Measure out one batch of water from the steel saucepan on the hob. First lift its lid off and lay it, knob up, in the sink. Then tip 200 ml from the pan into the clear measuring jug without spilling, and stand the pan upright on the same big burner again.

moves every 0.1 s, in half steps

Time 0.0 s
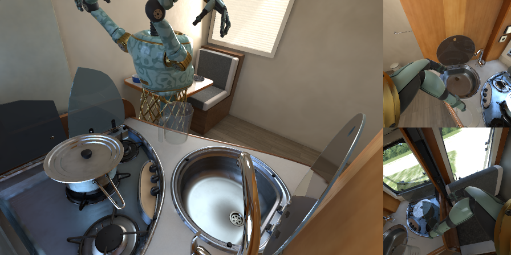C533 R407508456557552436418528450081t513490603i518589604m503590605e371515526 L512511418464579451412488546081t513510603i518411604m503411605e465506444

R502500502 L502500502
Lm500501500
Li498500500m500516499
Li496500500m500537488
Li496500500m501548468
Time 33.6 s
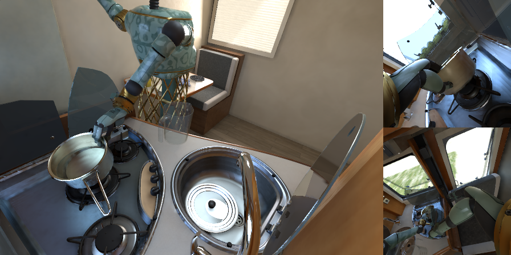C533 R407482455556552436418528450081t513490603i518589604m503590605e371488527 L439595363490595472537530588000t510463603i517450602m505450606e485518411

Lt507475486i500508498m499511495
hold
hold
hold
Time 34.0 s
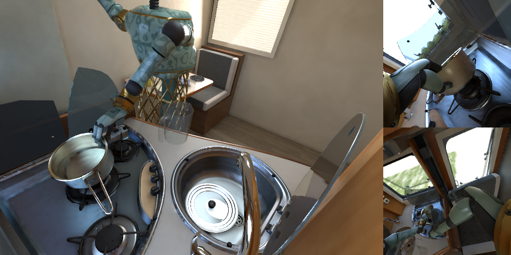C533 R407482455557552436418528450081t513490603i518589604m503590605e371488527 L439595363489595472537530588000t510463603i517449602m503450606e485518411

hold
hold
hold
hold
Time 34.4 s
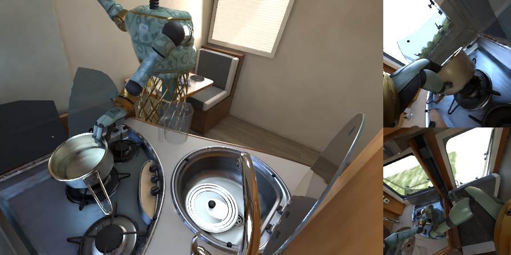C533 R407482455556552436418528450081t513490603i518589604m503590605e371488527 L439595363489595472537530588000t510463603i517450602m503450606e485518411

hold
hold
hold
hold
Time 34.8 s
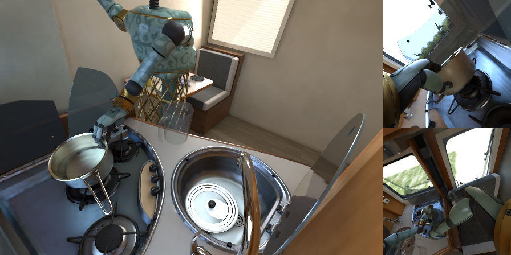C533 R407482455557552436418528450081t513490603i518589604m503590605e371488527 L439595363489595472537530588000t510463603i517450602m503450606e485518411

hold
hold
hold
hold
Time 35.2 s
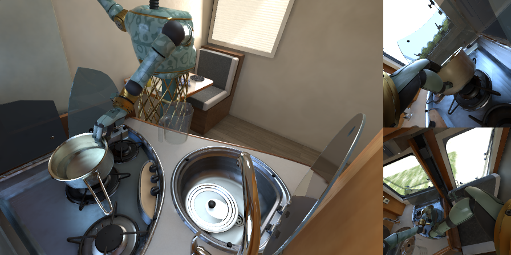C533 R407482455556552436418528450081t513490603i518589604m503590605e371488527 L439595363489595472537530588000t510463603i517450602m503450606e485518411

hold
hold
hold
hold
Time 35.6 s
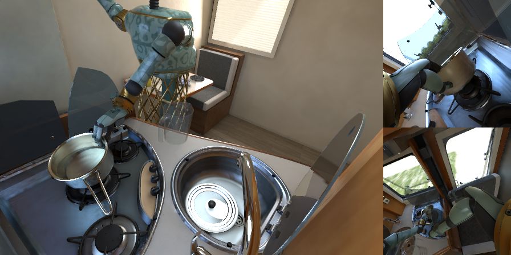C533 R407482455556552436418528450081t513490603i518589604m503590605e371488527 L439595363489595472537530588000t510463603i517450602m503450606e485518411

hold
hold
hold
hold
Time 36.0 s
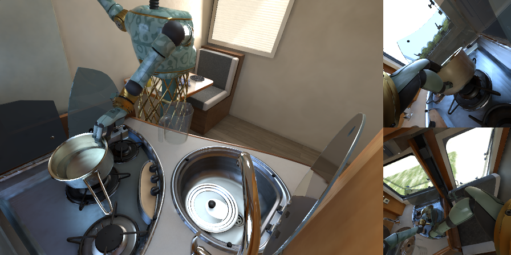C533 R407482455556552436418528450081t513490603i518589604m503590605e371488527 L439595363489595472537530588000t510463603i517450602m503450606e485518411

hold
hold
hold
hold
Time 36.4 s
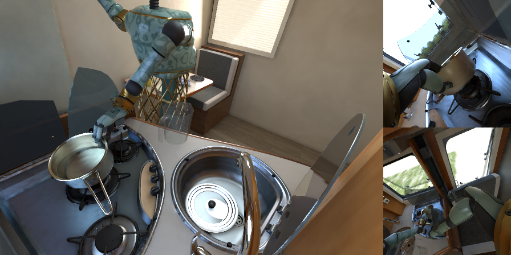C533 R407482455556552436418528450081t513490603i518589604m503590605e371488527 L439595363489595472537530588000t510463603i517450602m503450606e485518411

hold
hold
hold
hold
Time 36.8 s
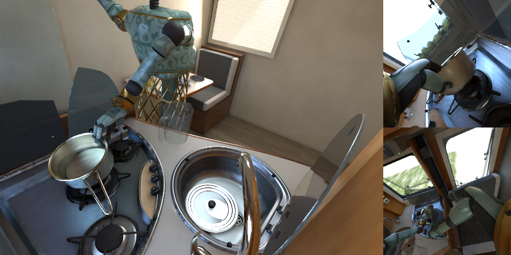C533 R407482455556552436418528450081t513490603i518589604m503590605e371488527 L439595363489595472537530588000t510463603i517450602m503450606e485518411

hold
hold
hold
Lt508475487i500509497m501512494
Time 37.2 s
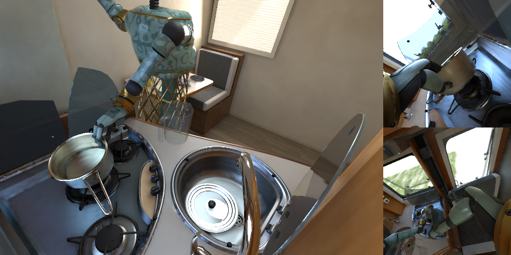C533 R407482455557552436418528450081t513490603i518589604m503590605e371488527 L439595363489595472537530588000t510463603i517450602m503450606e485518411

hold
hold
hold
hold
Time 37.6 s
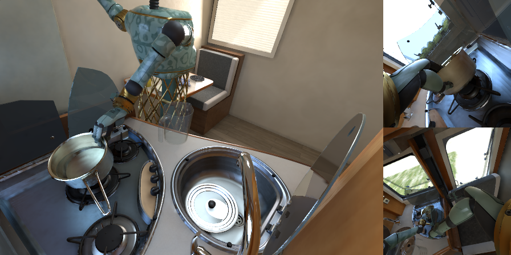C533 R407482455557552436418528450081t513490603i518589604m503590605e371488527 L439595363490595472537530588000t510463603i518450602m504450606e485518411

hold
hold
hold
hold
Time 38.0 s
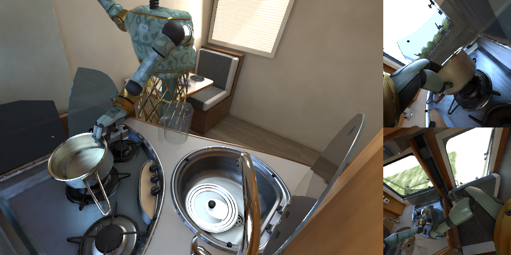C533 R407482455556552436418528450081t513490603i518589604m503590605e371488527 L439595363490595472537530588000t510463603i518450602m504450606e485518411

hold
hold
hold
hold
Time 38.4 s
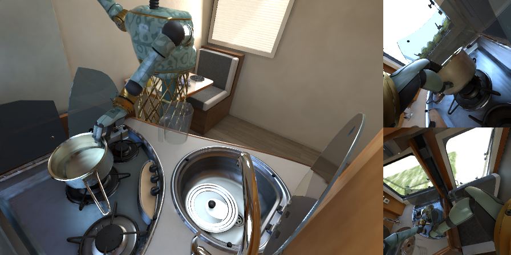C533 R407482455556552436418528450081t513490603i518589604m503590605e371488527 L439595363490595472537530588000t510463603i518450602m504450606e485518411

hold
hold
hold
hold
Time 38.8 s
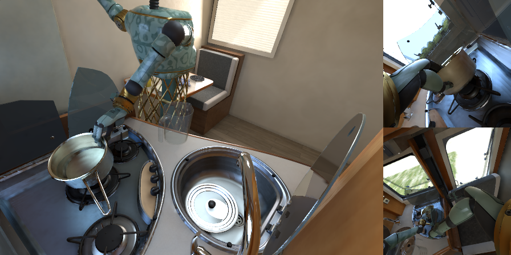C533 R407482455556552436418528450081t513490603i518589604m503590605e371488527 L439595363490595472537530588000t510463603i518450602m504450606e485518411

hold
hold
hold
hold
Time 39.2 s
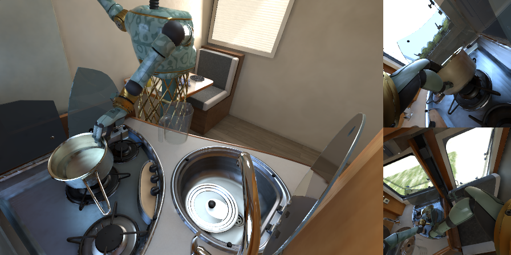C533 R407482455557552436418528450081t513490603i518589604m503590605e371488527 L439595363490595472537530588000t510463603i518450602m504450606e485518411

hold
L501490506
L501488506
L500486504496500502500
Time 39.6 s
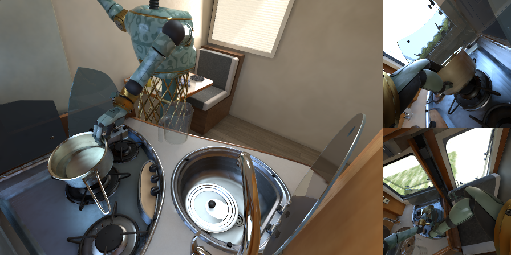C533 R407482455557552436418528450081t513490603i518589604m503590605e371488527 L439595363489595472537530588000t510463603i518450602m504450606e486517411

L502482504
L502480504
L502476504
L502472504
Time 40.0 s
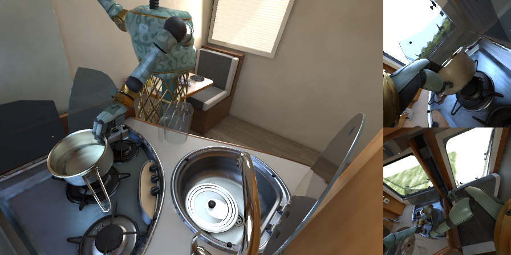C533 R407482455557552436418528450081t513490603i518589604m503590605e371488527 L440591363489595472537530588000t511463603i518450602m504450606e487515412

L502468504496500502500
L505466506498500502500
L507462507
L507458507
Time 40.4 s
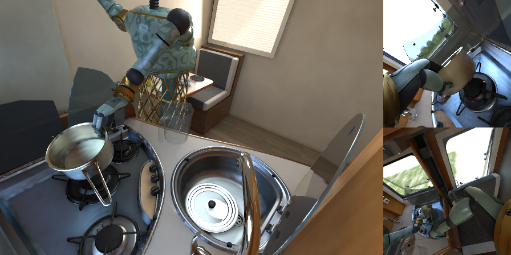C533 R407482455557552436418528450081t513490603i518589604m503590605e371488527 L441585363489596473537529588000t510463603i518450602m504450606e489510413

L509456507
L511454509498500502500
L513450513e513470513
L514448517e512468515
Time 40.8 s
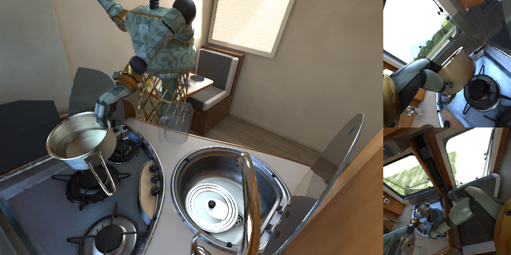C533 R407482455557552436418528450081t513490603i518589604m503590605e371488527 L443576365489596474537528589000t511463603i518450602m504450606e492502416

L514446521498494500500e506466517
L515446525498486500500e498464520
L515446531498482500500e495460525
L516448536498480500500e491460529
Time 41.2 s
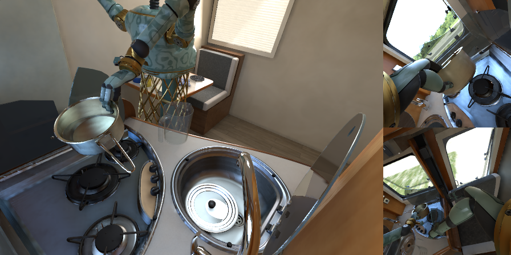C533 R407482455557552436418528450081t513490603i518589604m503590605e371488527 L447565370492596475527527592000t511463603i518450602m504450606e494492421

L516450540498478502500e489462531
L517456546498476502500e485464532
L518460550498472500500e482466534
L518464552498470500500e479472532
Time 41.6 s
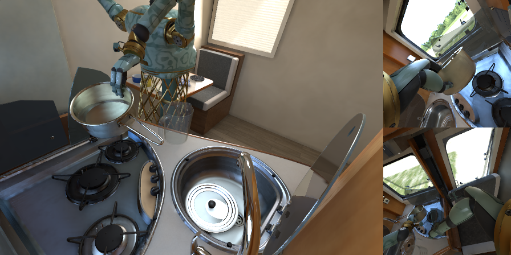C533 R407482455557552436418528450081t513490603i518589604m503590605e371488527 L451557379497597475509525596000t511463603i518450602m504450606e493483429

L516468555498468500500e477474533
L516472557498466500500
L516478559498464500500
L514484559498464498500
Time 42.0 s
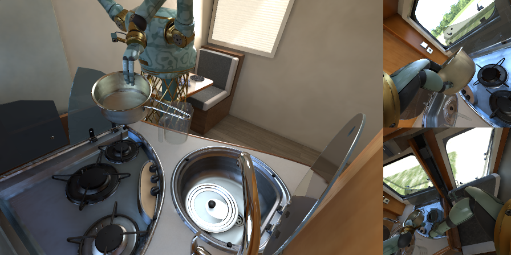C533 R407482455557552436418528450081t513490603i518589604m503590605e371488527 L455552391503597476484524596000t511463603i518450602m504450606e489477437

L512488557498464498500
L512490555496464500500
L512494555496464498500
L512496555498466498500
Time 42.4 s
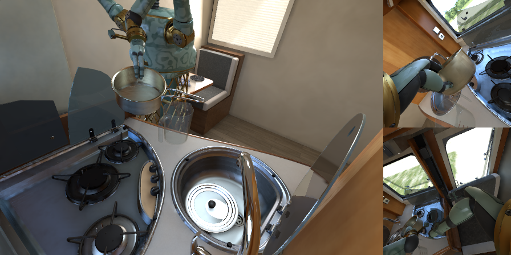C533 R407482455557552436418528450081t513490603i518589604m503590605e371488527 L458551401508597477462524589000t511463603i518450602m504450606e483475443

L512498553498468498500
L511500549498470498500
L509500547498472498500
L509502545498472498500
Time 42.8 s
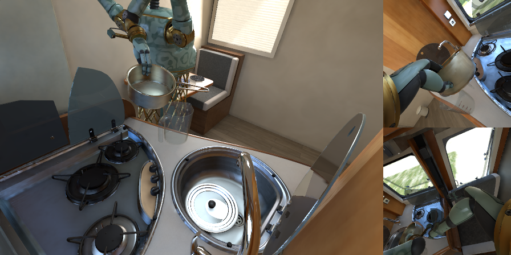C533 R407482455557552436418528450081t513490603i518589604m503590605e371488527 L461552413513597481440523577000t511463603i518450602m504450606e478474447

L511502543498474498500
L510502541498478498500
L508502539498482498500
L508502537498482496500
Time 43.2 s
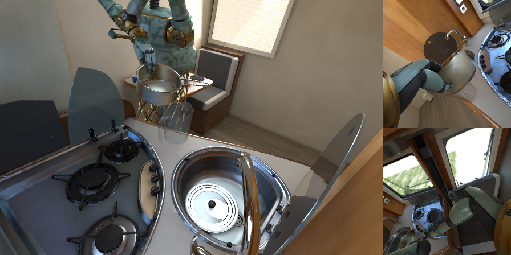C533 R407482455557552436418528450081t513490603i518589604m503590605e371488527 L463553421516597483429523566000t511463603i518450602m504450606e474474449

L508502533498484496500
L507502531498488498500
L509500529498490498500e491508489
L509498525498492496500e492510483
